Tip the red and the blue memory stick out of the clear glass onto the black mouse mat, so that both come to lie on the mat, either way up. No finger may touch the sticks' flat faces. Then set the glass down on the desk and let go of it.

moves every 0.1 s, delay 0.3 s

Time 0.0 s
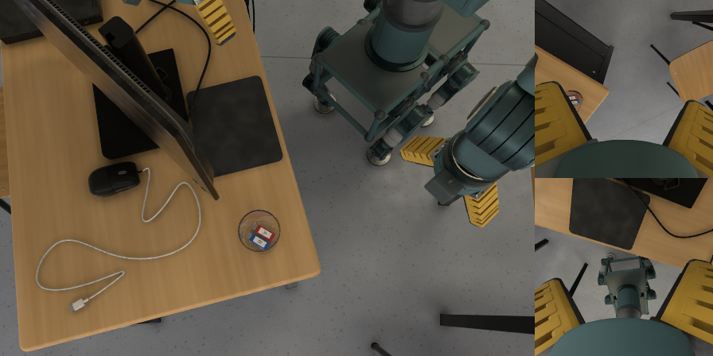C572 R471640366500600500435500576087e508555433 L559647296500600500565500424087e604550350

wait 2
L499502501501499500500
L497504503503496501500
L495507505505494502500
L493510507506492503500
L492512508508490503500e493507495
L490514510510487504500e490509494
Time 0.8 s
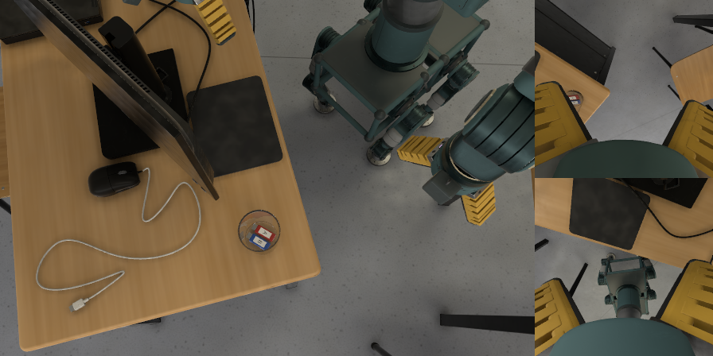C572 R471640366500600500435500576087e508555433 L558648297499600503568503427087e603551349

L487516512512485504500e490511492
L484517512513483504500e490513490
L482517512514481505500e490514490
L480518513515479505500e489516490
L478518512516479505500e488518490
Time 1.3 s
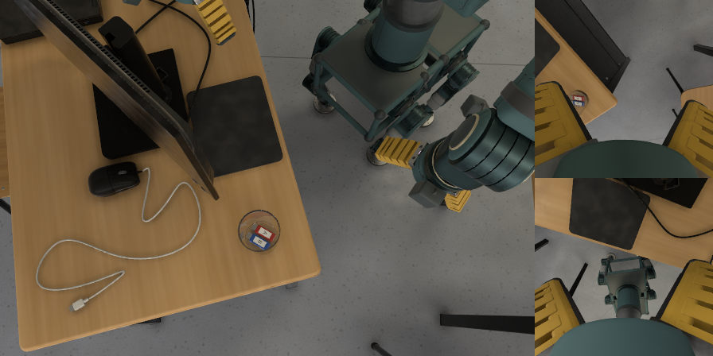C572 R471640366500600500435500576087e508555433 L553655302490598519582519446087e600555346

L476518510517477506500e487520489
L474518508518476506500e487521489
L473517506519475505500e488522489
L473517504519475505500e488523490
L473516501519474506500e488524491
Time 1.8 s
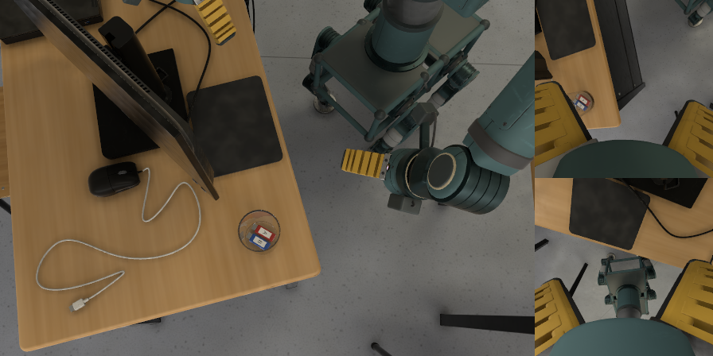C572 R471640366500600500435500576087e508555433 L540665308468587538592538492087e593564340

L473516498519474506500e488525491
L474516494519474506500e489525492
L476515492518475506500e489524493
L478516489517475506500e490524494
L480515487516476506500e491524495
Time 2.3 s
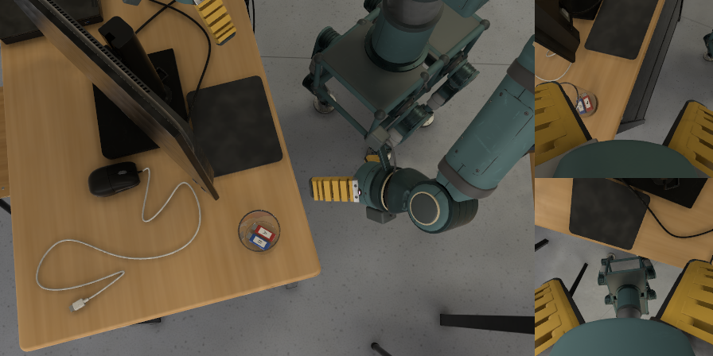C572 R471640366500600500435500576087e508555433 L526674309440566544578539548087e586577335

L483515486515477506500e492523496
L486514485514479505500e492521497
L488514484514480505500e492522497
L491514484512481506500e494520498
L494513485510483505500e495517499
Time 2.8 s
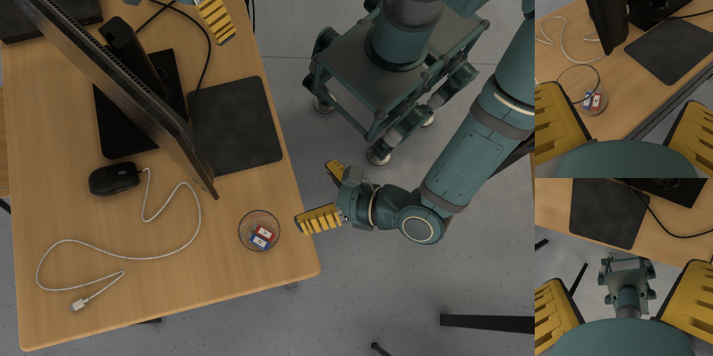C572 R471640366500600500435500576087e508555433 L515682302416546529544525586087e581591332

L495512486509485504500e495515500
L496511488508486504500e496515499
L498509490507489504500e497513499
L500508491506491503500e497510500
L500506493504493502500e498507500
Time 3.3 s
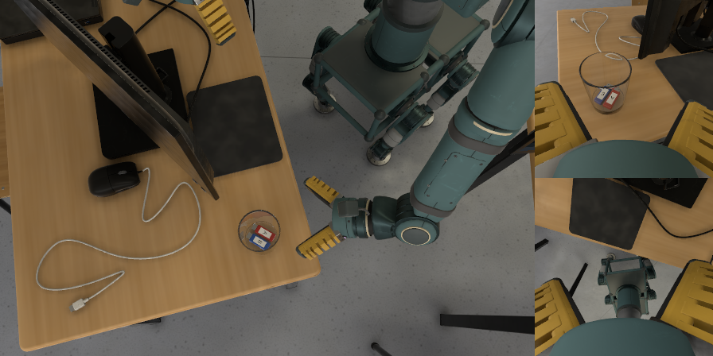C572 R471640366500600500435500576087e508555433 L511689293406534509512508599087e577601331

L500504496502495501500e499504500
L500501498
hold
hold
hold
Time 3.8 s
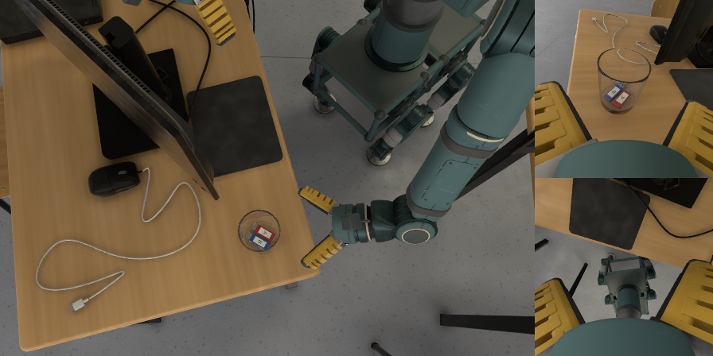C572 R471640366500600500435500576087e508555433 L511693290404530499499500600087e576606330

L498502500500500502500
L496504500500500505500
L493508500500500508500
L489510500500500511500
L483513501500500513500
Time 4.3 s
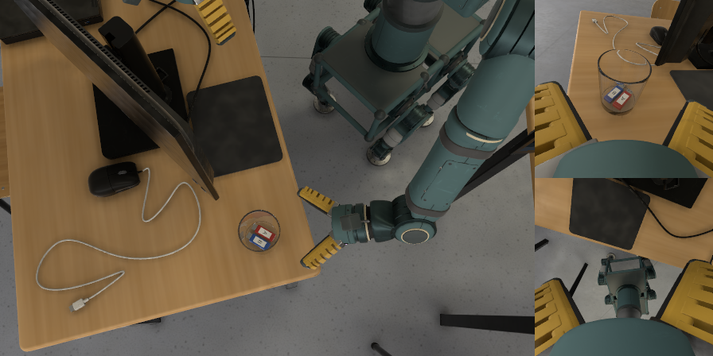C572 R471640366500600500435500576087e508555433 L510693290404527499499500600087e576607330

L480514501500500513500
L478512501500500511500
L477510500500500509500
L478507500500500506500
L482505501
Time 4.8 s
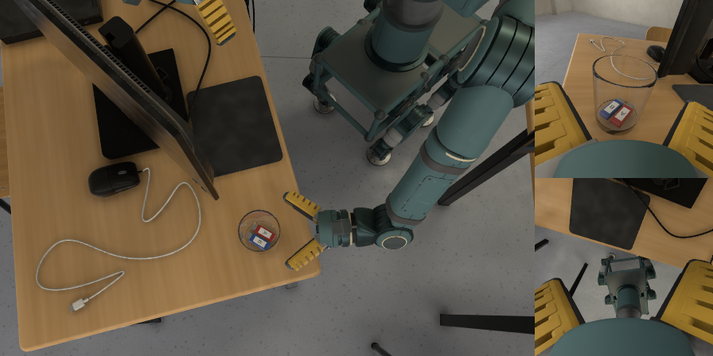C572 R471640366500600500435500576087e508555433 L502699290400507499499500600087e576624330

L487502501
L492501500
L496500500
hold
hold
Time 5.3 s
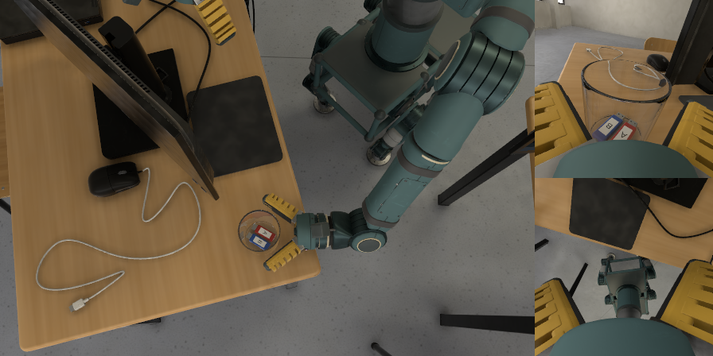C572 R471640366500600500435500576087e508555433 L492702290400500499499500600087e573637334

L500500500
L500500500500500500460
L500500500500500500460
L500500500500500500460
hold
L500500500500500500460
L500500500500500500460
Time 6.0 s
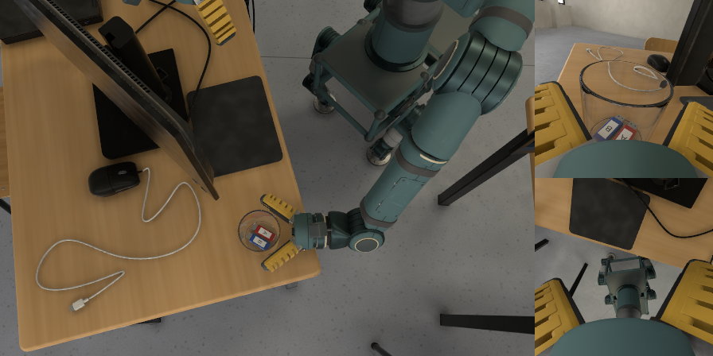C572 R471640366500600500435500576087e508555433 L491702290400500499499500600087e572638334

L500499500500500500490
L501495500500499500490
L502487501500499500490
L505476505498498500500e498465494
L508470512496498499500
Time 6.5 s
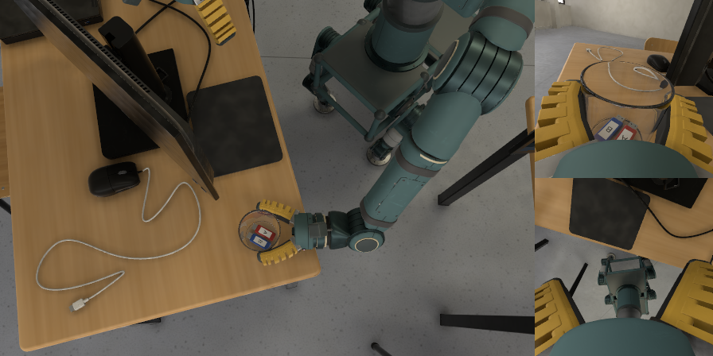C572 R471640366500600500435500576087e508555433 L492702290400500499499500600069e573638334

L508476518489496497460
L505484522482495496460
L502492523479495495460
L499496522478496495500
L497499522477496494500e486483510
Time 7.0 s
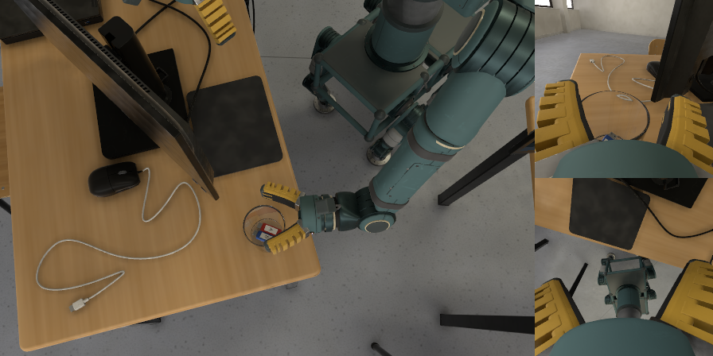C572 R471640366500600500435500576087e508555433 L495690296400502493493512599074e572619332

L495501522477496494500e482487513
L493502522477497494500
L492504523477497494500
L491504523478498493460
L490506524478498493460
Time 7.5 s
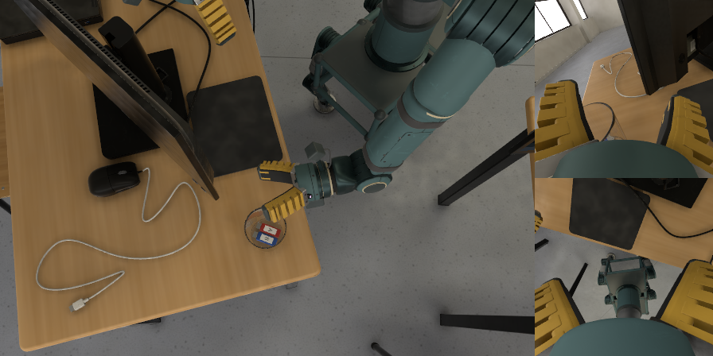C572 R471640366500600500435500576087e508555433 L493689308402508482489552585074e567607335

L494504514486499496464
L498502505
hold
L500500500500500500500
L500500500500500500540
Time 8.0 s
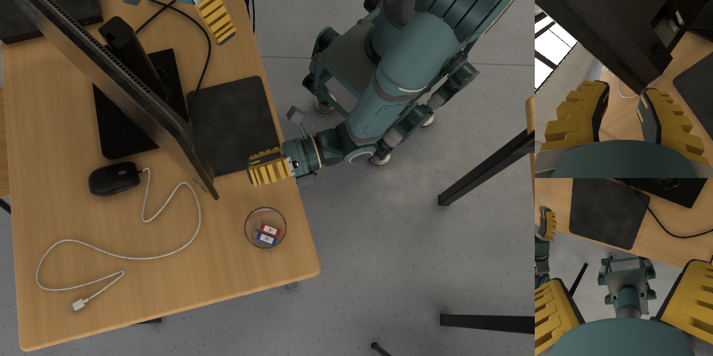C572 R471640366500600500435500576087e508555433 L489691318404512476494578562022e558605342

L503499498502500500540
L508498494505500500540
L515497490509500499540
L522496485514501499540
L526496480519501498540
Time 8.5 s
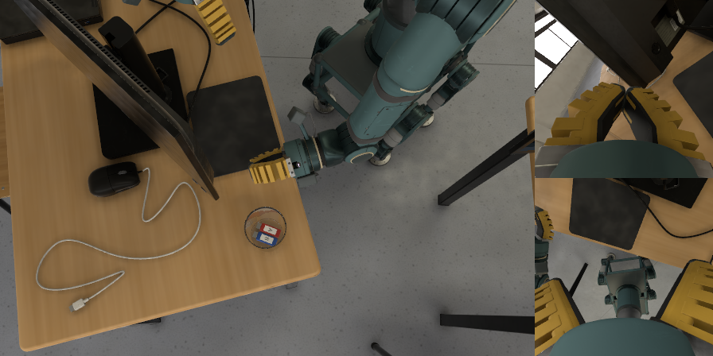C572 R471640366500600500435500576087e508555433 L490691317404512476494577564009e558604342

L528497477522501498528
L526498476523501498500
L524500475523501498500e521497488
L520502474524501498500e517501490
L516503475524501498500
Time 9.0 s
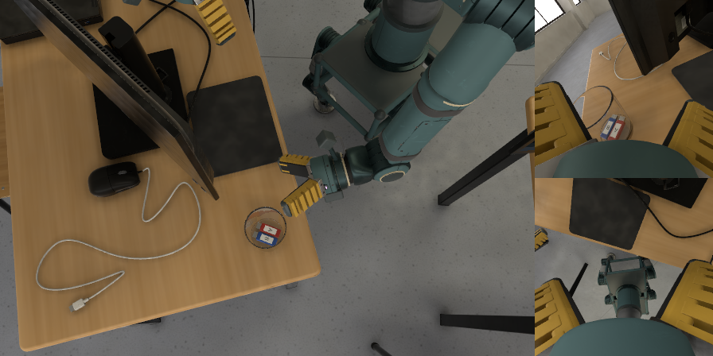C572 R471640366500600500435500576087e508555433 L503689308404521483496553585087e568599336

L512504477522501498500
L508506481519500499500
L505505486515500499500
L502503491510500499500
L501501495
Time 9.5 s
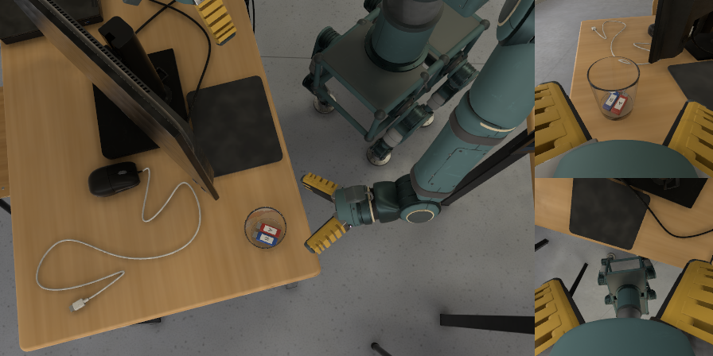C572 R471640366500600500435500576087e508555433 L512690295404528495499513599087e578601330

L500500498502500500500
hold
hold
L498502500499500502500
L496505500499500505500
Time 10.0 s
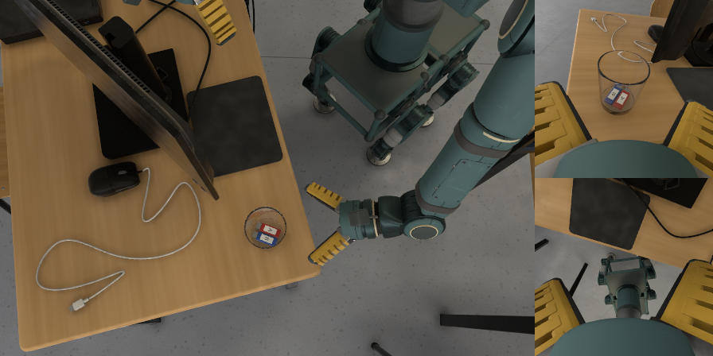C572 R471640366500600500435500576087e508555433 L514692291404529499499499600087e580604329

L492509500500500508500
L489512500500500511500
L484514500500500513500
L480514500500500513500
L478513501500499511500
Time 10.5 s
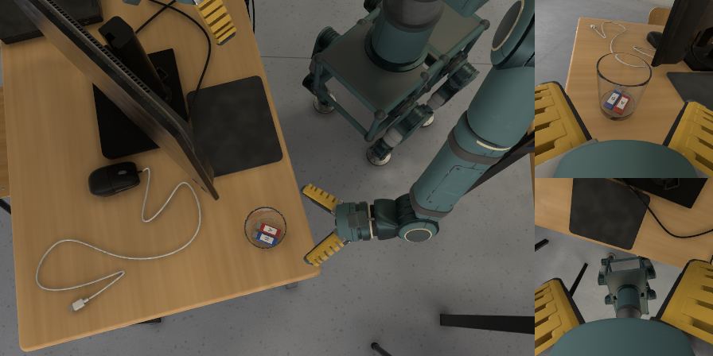C572 R471640366500600500435500576087e508555433 L511694291402521499499500600087e580609328

L477511501500499509500
L479508500
L482505500500500502500
L487502500
L491501501
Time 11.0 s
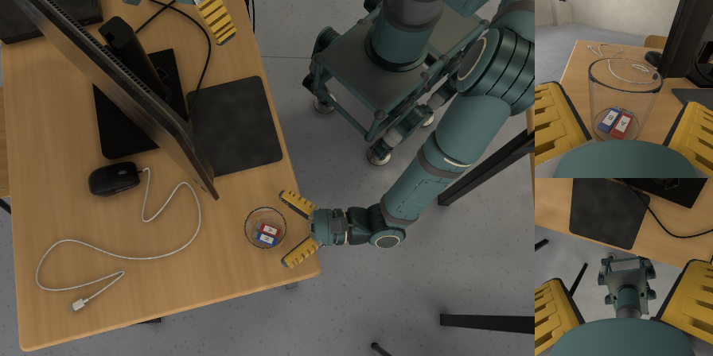C572 R471640366500600500435500576087e508555433 L500701291400501499499500600087e578630330

hold
hold
hold
L500500500500500500460
L500500500500500500460
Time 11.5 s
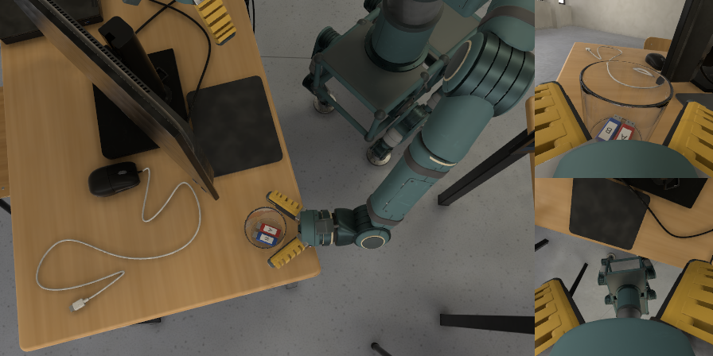C572 R471640366500600500435500576087e508555433 L494702291400500499499500600087e575635332

L500500500500500500460
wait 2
L500500500500500500460
L500500500500500500490
L500500500500500500490
L500500500500500500490
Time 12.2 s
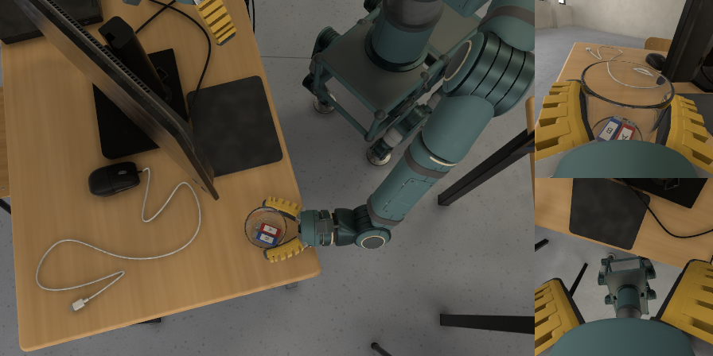C572 R471640366500600500435500576087e508555433 L495702291400500499499500600069e575635332

hold
L500497500
L500491501
L498482503499499500500e495477498
L497472508497498500500
